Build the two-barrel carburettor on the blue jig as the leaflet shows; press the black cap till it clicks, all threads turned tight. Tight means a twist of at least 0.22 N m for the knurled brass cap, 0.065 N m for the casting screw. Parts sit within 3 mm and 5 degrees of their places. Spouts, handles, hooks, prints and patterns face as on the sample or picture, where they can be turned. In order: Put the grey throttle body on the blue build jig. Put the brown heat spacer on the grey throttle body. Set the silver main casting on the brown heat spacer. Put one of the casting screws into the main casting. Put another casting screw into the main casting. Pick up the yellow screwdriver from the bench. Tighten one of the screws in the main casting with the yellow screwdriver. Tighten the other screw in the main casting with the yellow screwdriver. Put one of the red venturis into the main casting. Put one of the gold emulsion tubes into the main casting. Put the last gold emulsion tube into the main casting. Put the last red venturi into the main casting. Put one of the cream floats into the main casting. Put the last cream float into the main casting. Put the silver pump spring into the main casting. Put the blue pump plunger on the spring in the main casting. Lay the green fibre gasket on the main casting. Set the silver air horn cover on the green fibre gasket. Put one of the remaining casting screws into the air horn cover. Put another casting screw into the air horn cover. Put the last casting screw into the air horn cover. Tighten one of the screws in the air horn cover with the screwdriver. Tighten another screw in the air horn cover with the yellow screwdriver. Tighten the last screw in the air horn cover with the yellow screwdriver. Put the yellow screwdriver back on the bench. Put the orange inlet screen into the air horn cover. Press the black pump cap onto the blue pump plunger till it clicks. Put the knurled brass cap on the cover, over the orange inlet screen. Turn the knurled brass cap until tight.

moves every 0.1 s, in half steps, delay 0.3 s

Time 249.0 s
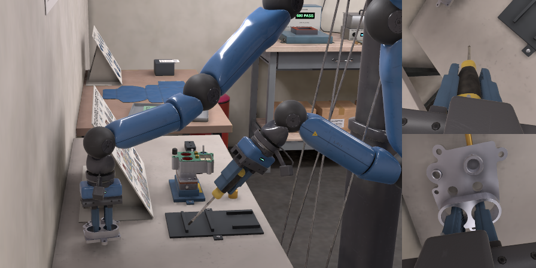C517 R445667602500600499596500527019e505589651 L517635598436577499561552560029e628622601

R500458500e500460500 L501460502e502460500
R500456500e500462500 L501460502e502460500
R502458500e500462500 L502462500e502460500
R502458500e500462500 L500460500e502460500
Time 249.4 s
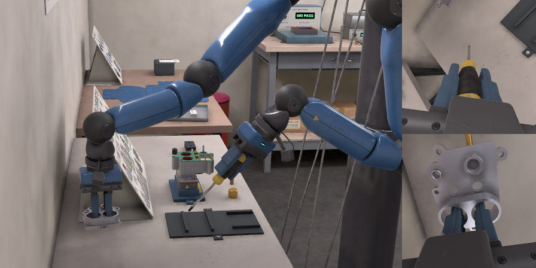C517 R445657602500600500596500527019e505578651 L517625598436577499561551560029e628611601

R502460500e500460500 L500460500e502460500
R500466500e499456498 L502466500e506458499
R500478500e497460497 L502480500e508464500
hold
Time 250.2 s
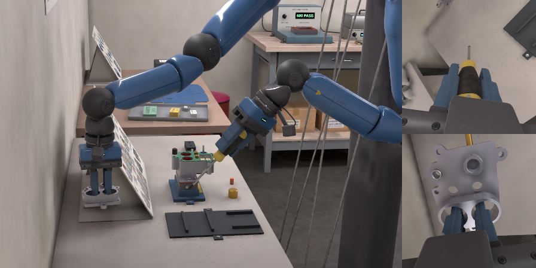C517 R445645602500600500596500527019e504565651 L517613598436577499561551560029e629598601

R526488504
R552480506
R575476512
R587470515
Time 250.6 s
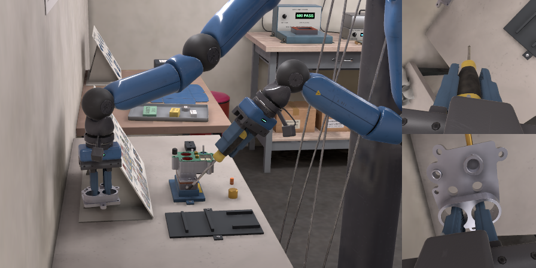C517 R445645602500600500596500527019e507568652 L517613598436577499561551560029e629598601

R579474513
R556482507
R534488504
R520492503
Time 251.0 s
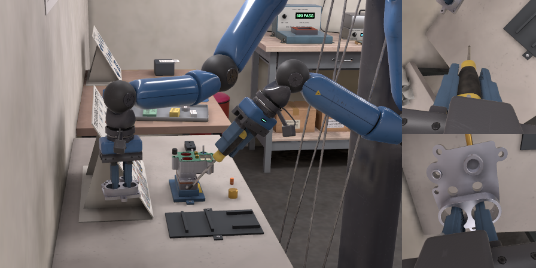C517 R462640604500600500596500527019e521583660 L517613598436577499561551560029e629598601

R512494501
R508494500
R506494501
R504496501
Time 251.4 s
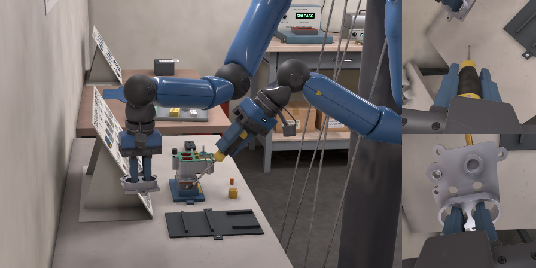C517 R469638605500600500596500527019e525586662 L517613598436577499561551560029e629598601

hold
hold
hold
B498499500
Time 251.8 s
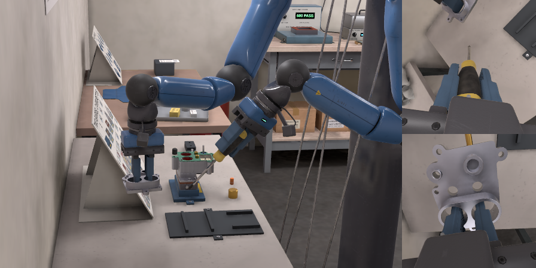C517 R470638605500600500596500527019e525586662 L517613598436577499561552560029e629598601

B494495500
B489490500
B483484501
B478480501
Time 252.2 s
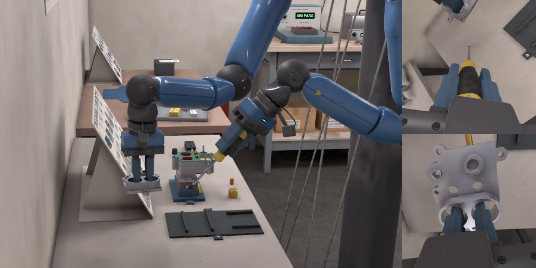C517 R470638605500600500596500527019e526586663 L518613599436577499561551560029e629598602

B473476500
B470472500
B467469501
B464467501
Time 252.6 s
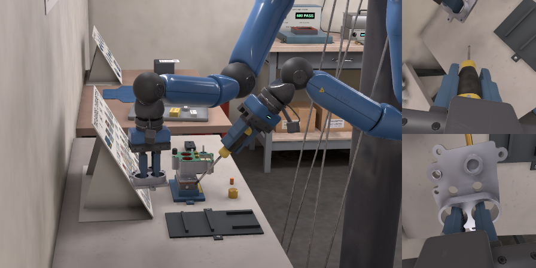C517 R475638617500600500596500528019e531586674 L522613610436577499561551560029e634598613

B461466500
B460464500
B460463501
B460464501
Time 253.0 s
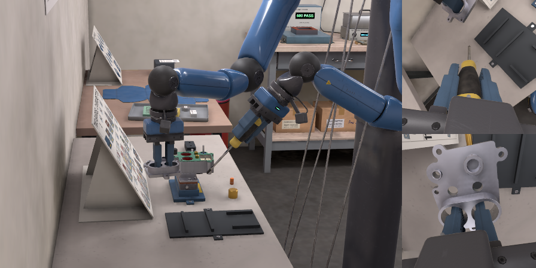C517 R483638637500600500596500528019e539586694 L530613630436577499561551561029e642598633

B461465501
B462466501
B465467501
B467470500
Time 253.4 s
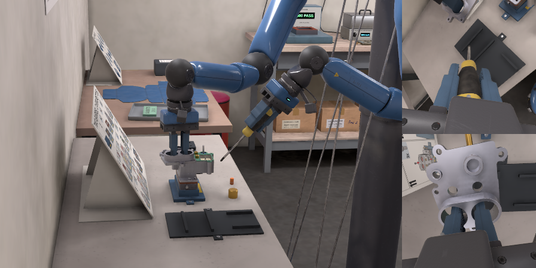C517 R492637659500600500596500528019e548586716 L540613653436577499561552561029e651598656

B471474500
B475478500
B480481501
B485486501
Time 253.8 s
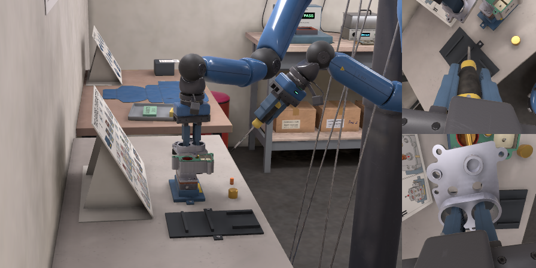C517 R499637678500600500596500528019e555586734 L547613671436577498560552561029e659598674

B490491500
B495496500
hold
hold
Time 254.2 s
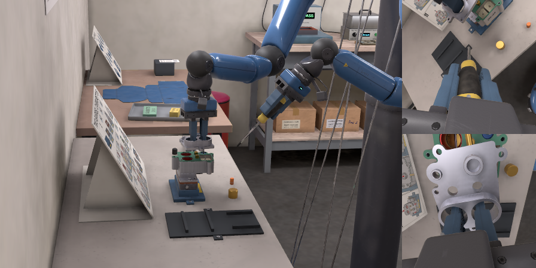C517 R503637686500600500596500528019e558586742 L551612680436577498560552561029e662598682

hold
hold
hold
R501496506500476500500
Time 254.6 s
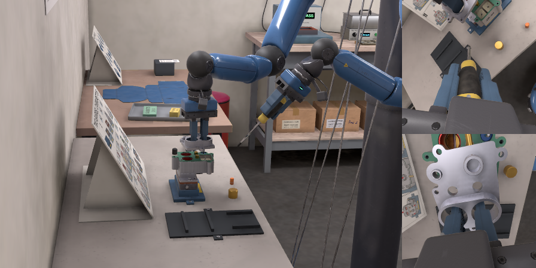C517 R503638686500600500596500528019e558586743 L551613680436577499560551561029e662598684

R498498510500448500500
R493500511500426500500
R493500511500408500500
R493500511502398500500
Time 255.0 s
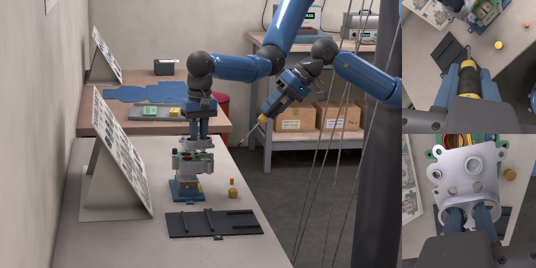C517 R503638687500600500591500541019e558586744 L551613680436577498560552561029e662598684

R493500513502396500500
R495498513500396500500
R495498513500396500500
R495498511500396500500
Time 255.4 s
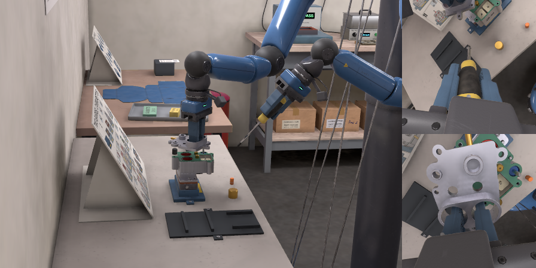C517 R501638689500600500543500590019e558587745 L551613680436577499560551561029e662598684

R496498509500396500500
R496498509500396500500
R494498509500396502500
R494498509500396502500
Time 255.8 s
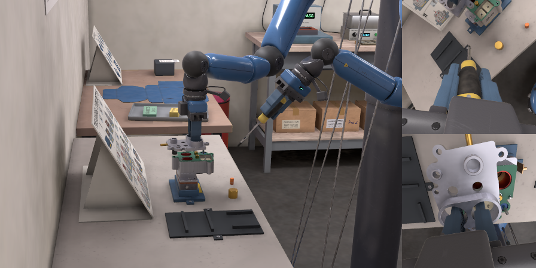C517 R500639692500600500457500590019e558587746 L551613680436577499560552561029e662598684

R495498511500396500500
R495498511500396500500
R496500509500396502500
R494500509500396502500
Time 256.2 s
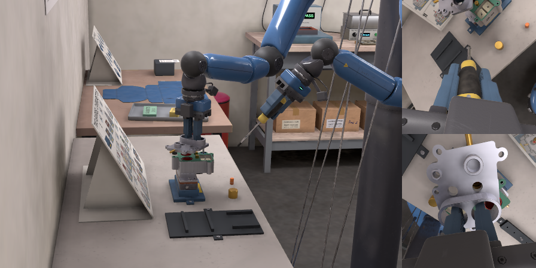C517 R499639694500600500409500542019e558587747 L551613680436577499560551561029e662598684

R495498511500396500500
R495498511500396500500
R495500511498396500500
R493500511498396500500
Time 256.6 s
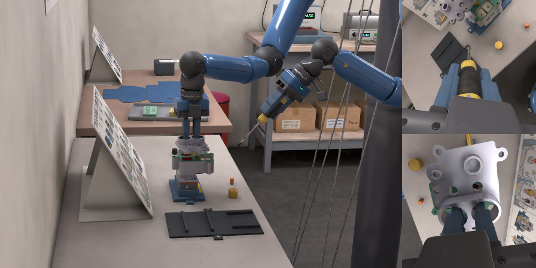C517 R497639696500600500411500455019e558588748 L551613680436577499560551561029e662598684

R493498511500398500500
R495498511500416500500
R496500509500436500500
R499500506500456500500
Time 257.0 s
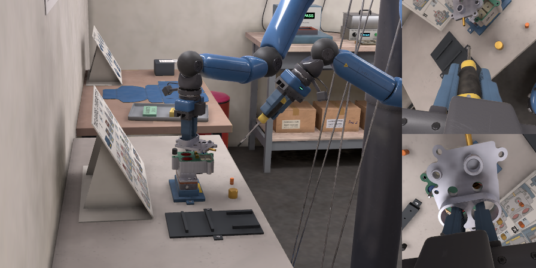C517 R496640699500600500469500405019e557588750 L551613680436577499560551561029e662598684

R499498504500470500500
R499496504499480498500
R500496502499486498500
hold
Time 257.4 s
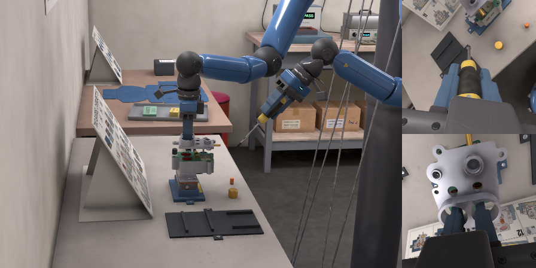C517 R495640700499600500506500400019e557588750 L551613680436577499560551561029e662598684

hold
hold
hold
R500522502502500500500
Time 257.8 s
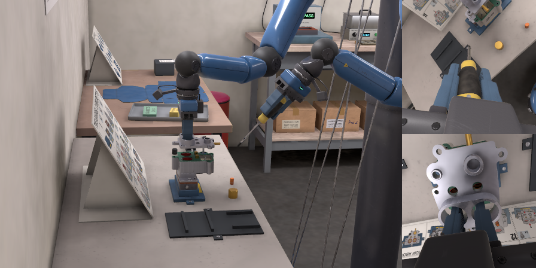C517 R495640700500600500512499401019e557588750 L551613680436577499560551561029e662598684

R500544502
R502542500
R502526500
R502510500
hold
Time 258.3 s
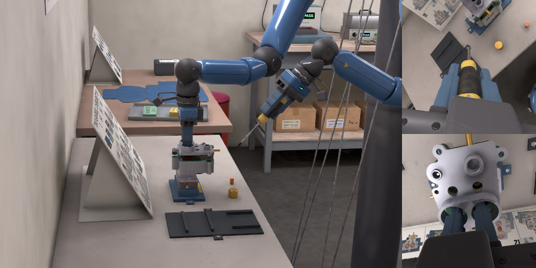C517 R495648700500600501512501401019e557588750 L551613680436577499560551561029e662598684

hold
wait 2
R500500500
R500504500
hold
